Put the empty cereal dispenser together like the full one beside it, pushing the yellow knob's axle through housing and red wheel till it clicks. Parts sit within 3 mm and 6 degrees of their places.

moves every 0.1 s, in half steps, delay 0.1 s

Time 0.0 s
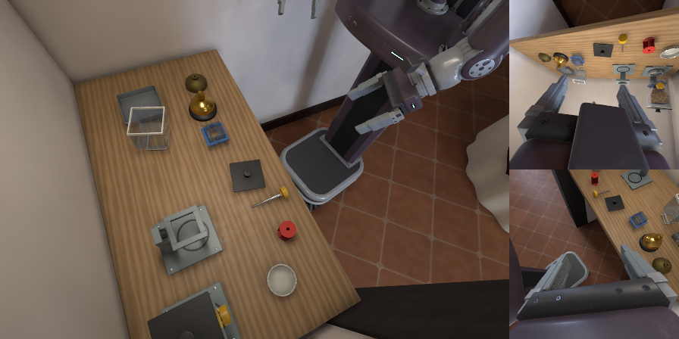C563 R540616434498573432401488490094e564509467 L570620346431573498502500400094e623511361

hold
R501498501 B504499503
B514496511
R499500499 L499500499 B528491522
B541487532
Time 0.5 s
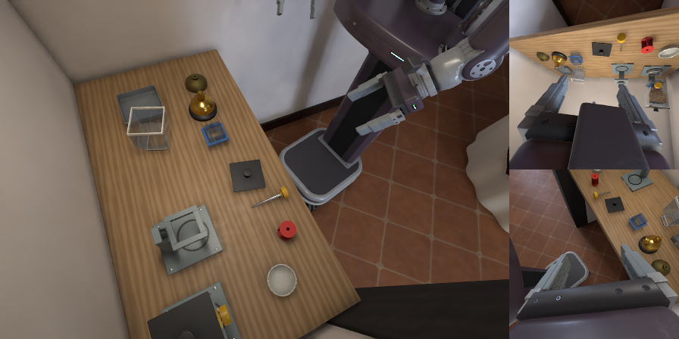C563 R534616428501573432402487485094e557509463 L567619341431572495506499400094e619511358

B550485539
B557484544
B560483546
B558483545
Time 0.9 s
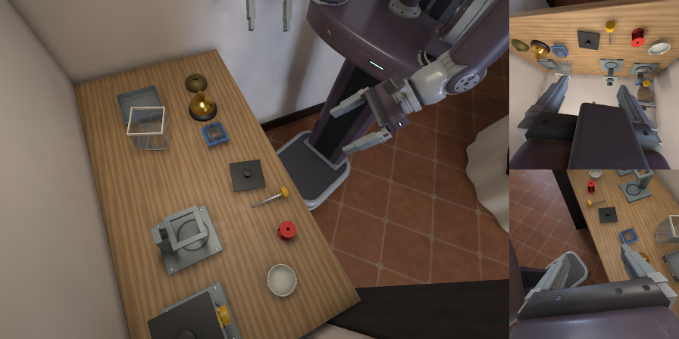C563 R513616409509573433404488474094e531509445 L555620326433573488518500402094e606511349

B553485541
B545487535
B533490527
B519494516
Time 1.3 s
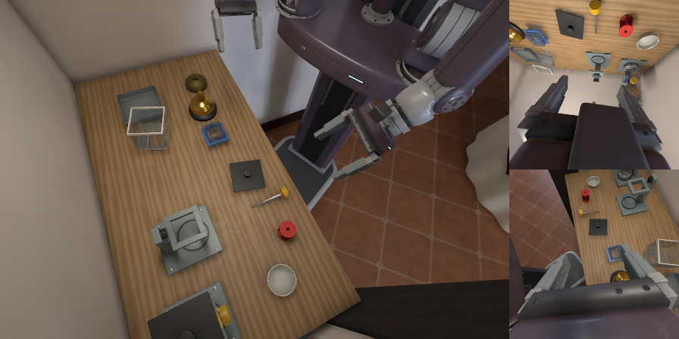C563 R496617388517573434408489464094e511509428 L547620311435573480528500404094e596511340

hold
hold
hold
hold
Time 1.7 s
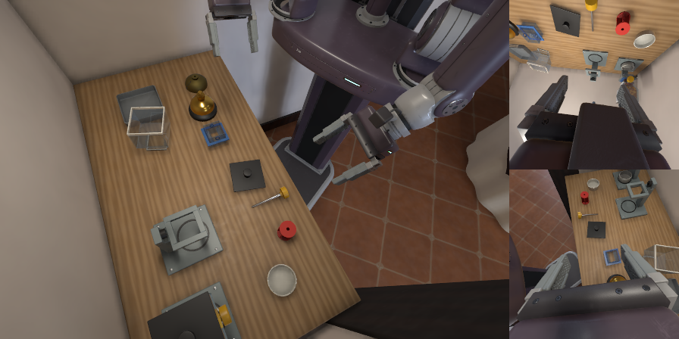C563 R497616389517573434408488463094e510509426 L549619312434573480529500404094e595511340

hold
hold
hold
hold
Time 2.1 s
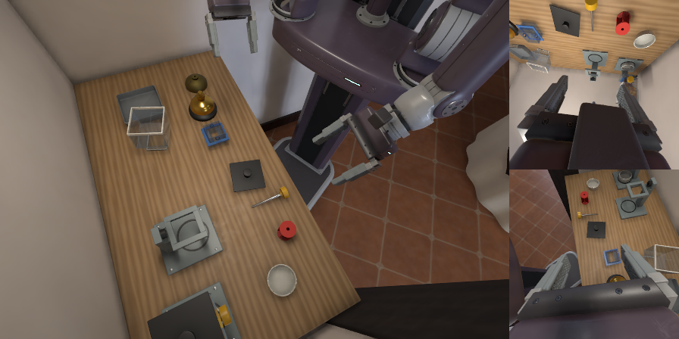C563 R496616388517573434408488463094e510509426 L548620311435573480529500404094e595511339

hold
hold
L493498465499498503500
L482502429497498507500
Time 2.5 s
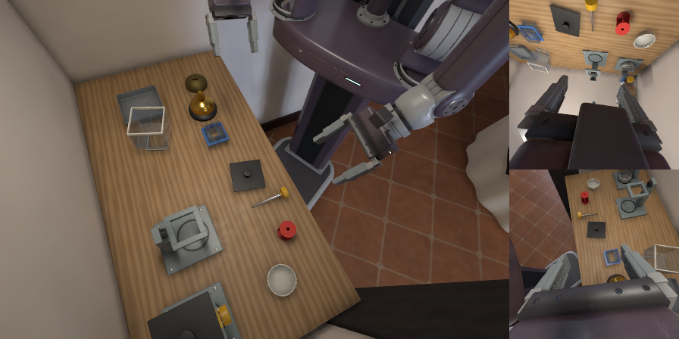C563 R496616388517573434408488463094e510509426 L547620308434572479529500404094e595512338

L478522410496498509500
L478544406497496511500
L483566414497496511500
L486582427496496512500
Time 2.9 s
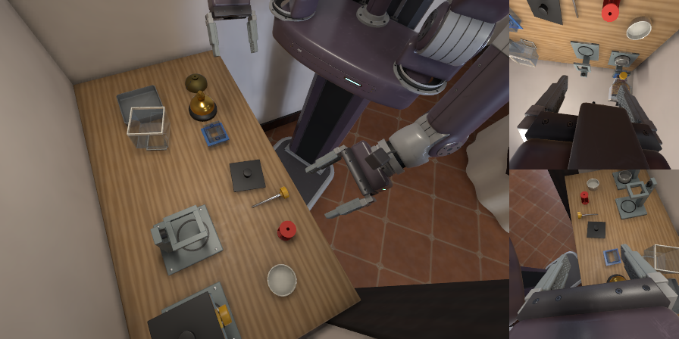C563 R496616388517573434408488463094e510509426 L542631288429566477531500405094e591523321

L488590437495494510500
L489592443495494510500
L490588445496496509500
L489586443496496509500
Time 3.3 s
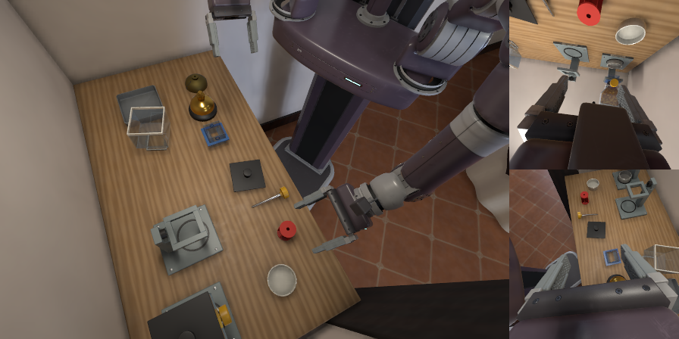C563 R496616388517573434408488463094e510509426 L539650275425560474533501406094e588545306

L489582443495496508500
L489578443495496508500
L488574442497496507500
L489572443497496507500
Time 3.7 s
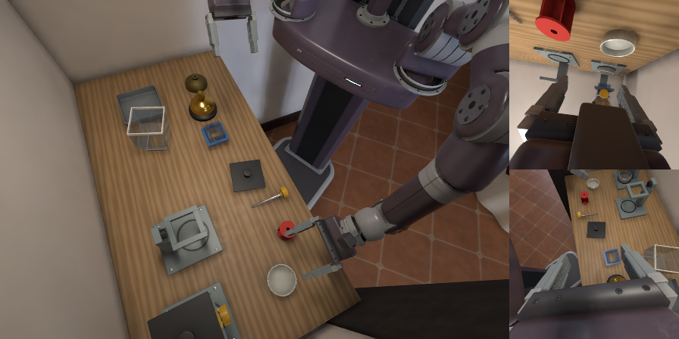C563 R496616388517573434408488463094e510509426 L536667263422556472534501406094e587565298

L492562449496496505500
L494550459498496504500
L497528476
L500510493498498501500
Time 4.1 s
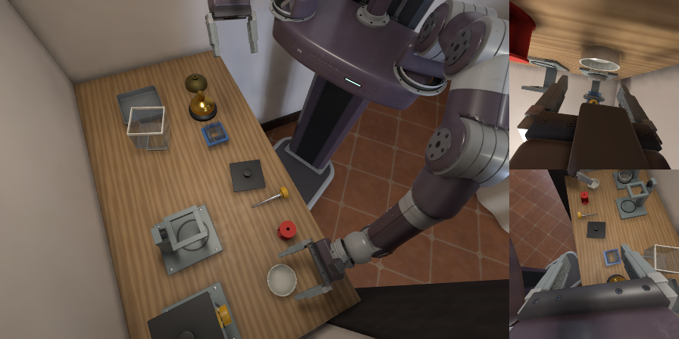C563 R496616388517573434408488463094e510509426 L535676256421553470536501407094e588579295

hold
hold
hold
L500498500
hold
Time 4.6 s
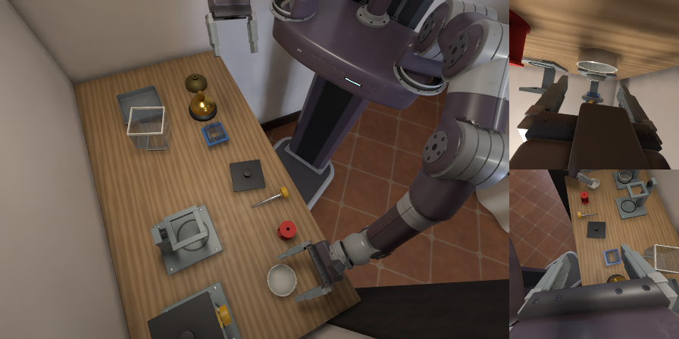C563 R496616388517573434408488463094e510509426 L535676256421553469536500407094e588580295

hold
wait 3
L502496503
hold
hold
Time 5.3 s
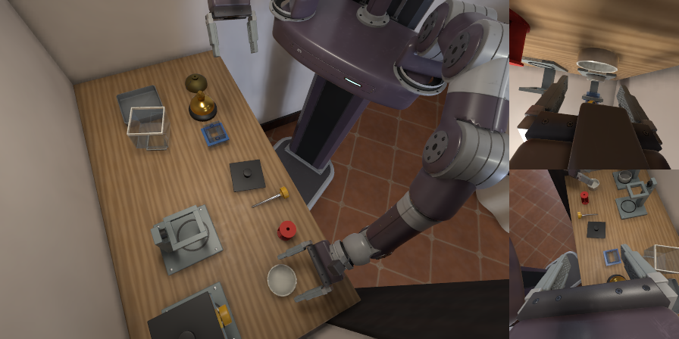C563 R496616388517573434408488463094e510509426 L535675256421553469536500407094e588579295

hold
L491520496
L481542493
L479546492
L482538494
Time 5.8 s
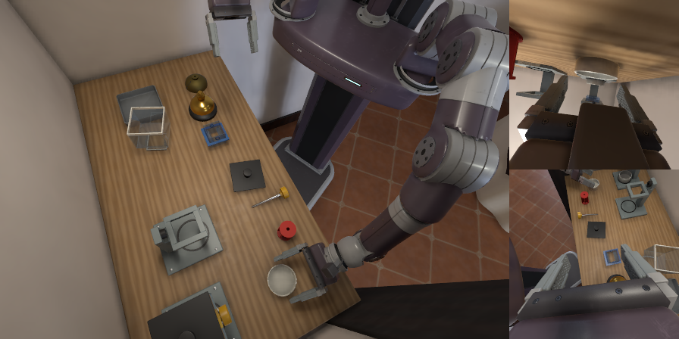C563 R496616388517573434408488463094e510509426 L532682254421553470536500407094e586587296

L489520497
hold
L501498502
L501498502500500500478
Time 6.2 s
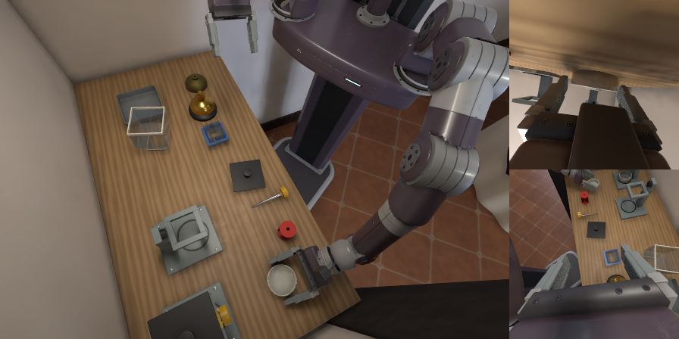C563 R496616388517573434408488463094e510509426 L531685254421553469536500407094e585590296

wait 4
L501498502500500500492
hold
hold
L496468505
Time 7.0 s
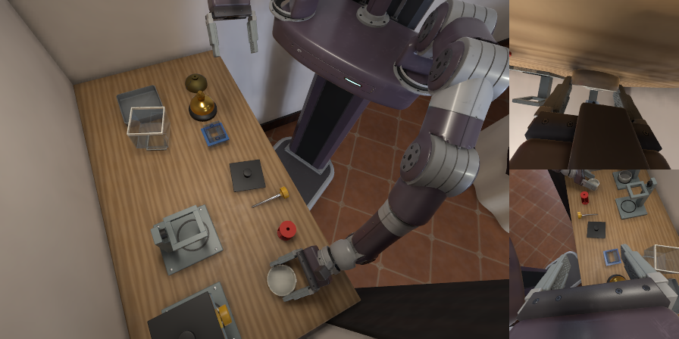C563 R496616388517573434408488463094e510509426 L531685254421553470536500407079e585590296

L488438512501500497500
L467426530503502489500
L444430550506502482500
L430444566506502482500
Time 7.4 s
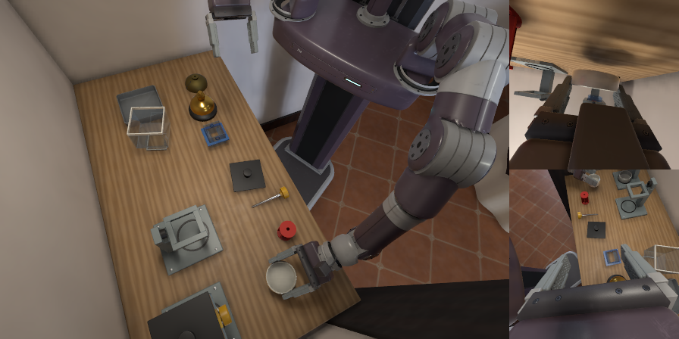C563 R496616388517573434408488463094e510509426 L524672259425559471536499407079e578573299

L425460576506504487500
L420478581504504491500
L422492583e431484551
L422506580501502502500e434506549
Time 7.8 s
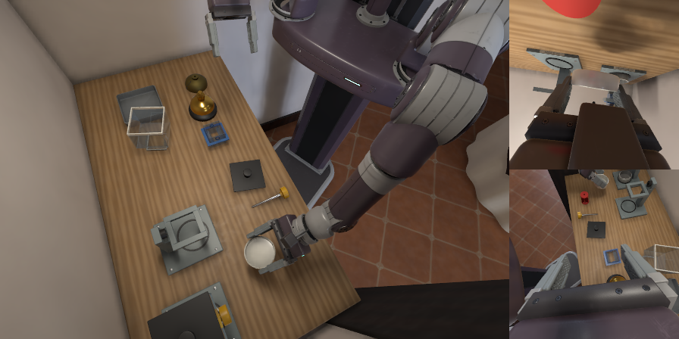C563 R496616388517573434408488463094e510509426 L509667273429565473535499406079e564565310

L423516573499502505500e441524545
L421528559497504511500
L424532544495502515500
L438532528495502515500
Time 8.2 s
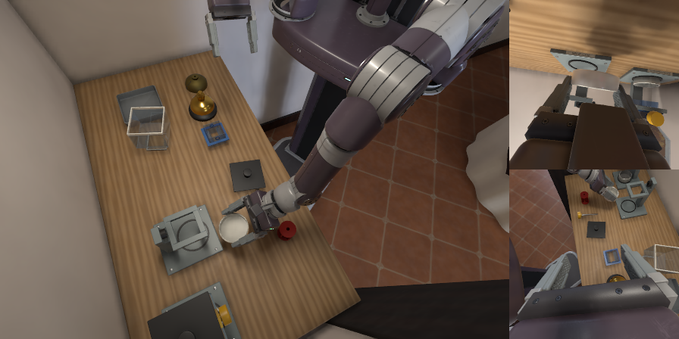C563 R496616388517573434408488463094e510509426 L490673288425560474533500406079e552573319

L455528515495502515500
L474518507496500512500
L486508504
L497500502499500503500
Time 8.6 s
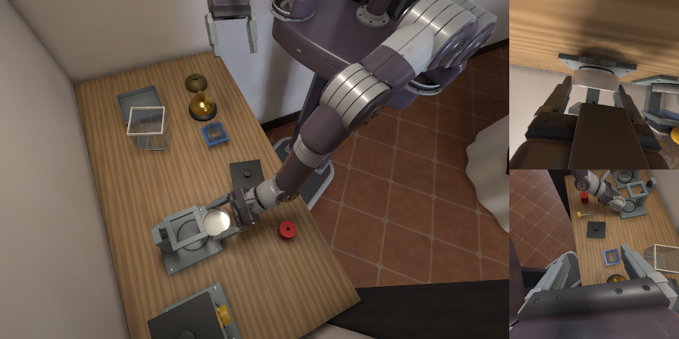C563 R496616388517573434408488463094e510509426 L483678291420554472533500406079e549582322

hold
hold
hold
L502498499
hold
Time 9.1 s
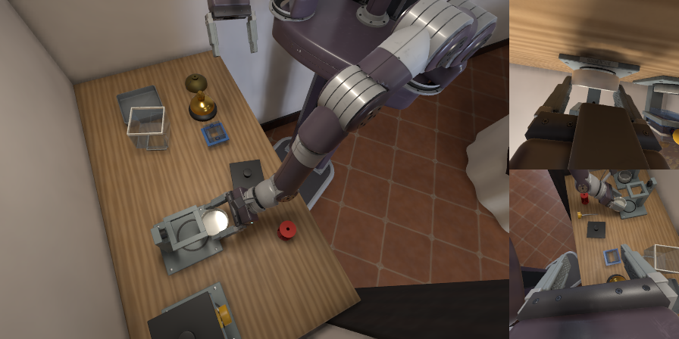C563 R496616388517573434408488463094e510509426 L482678291420553473533500406079e549582322

hold
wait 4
L478506490
L452514478
L441516473
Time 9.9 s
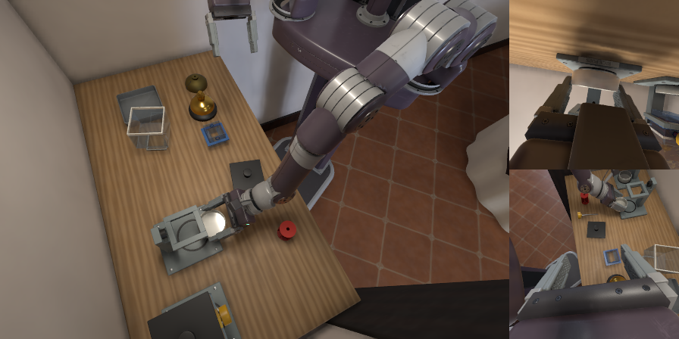C563 R496616388517573434408488463094e510509426 L477679288420553473532500405079e548586322

L447510474
L457508479
L470508485
L487506494
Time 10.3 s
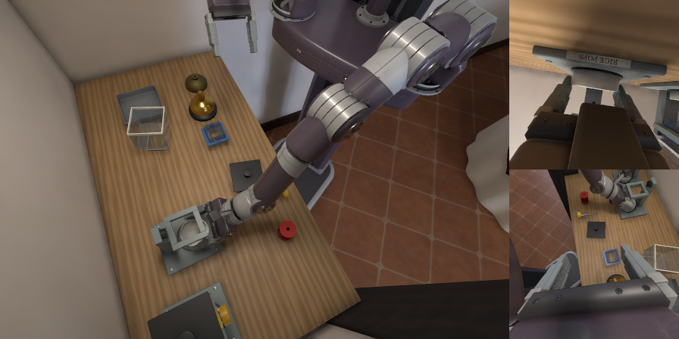C563 R496616388517573434408488463094e510509426 L468682284420553473533500405079e547595323

hold
hold
hold
L503500501500502500515
hold
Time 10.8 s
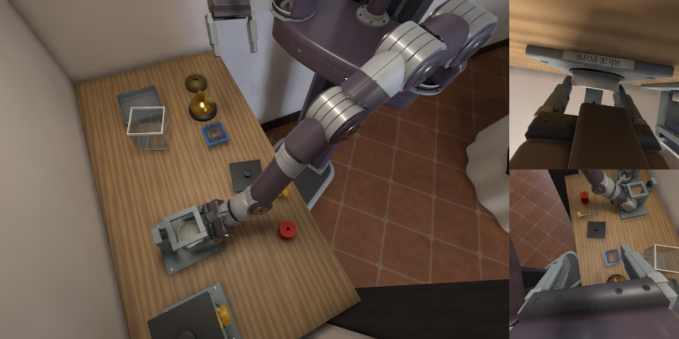C563 R496616388517573434408488463094e510509426 L467682283420553472533500406079e547595323

hold
hold
hold
hold
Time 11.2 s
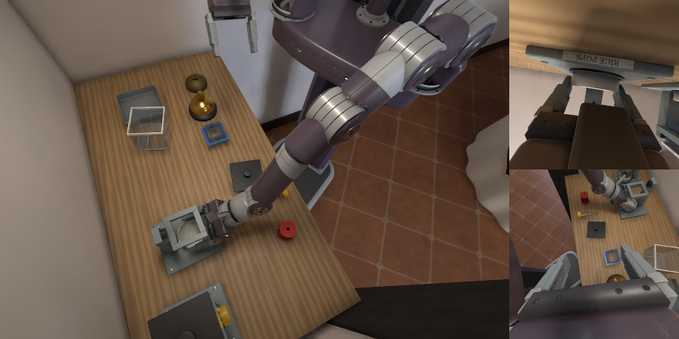C563 R496616388517573434408488463094e510509426 L467682283420553473532500405094e547596323

hold
hold
R482510483503498498486 L530494510
R462526465510496497500 L561490519500498500500
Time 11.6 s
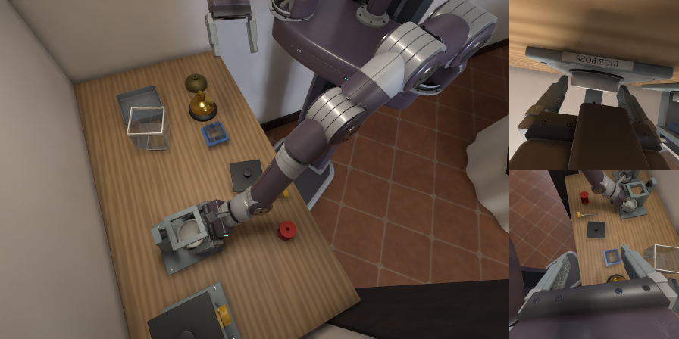C563 R493618386518574436408490462080e508510425 L471682285420553473532500405094e547594323

R460558461510496497500 L577480514
R467586469510496497500 L581472502502496499500
R476600475509498499500 L577454477502490496500
R479602480509498499500 L570438453502486496500
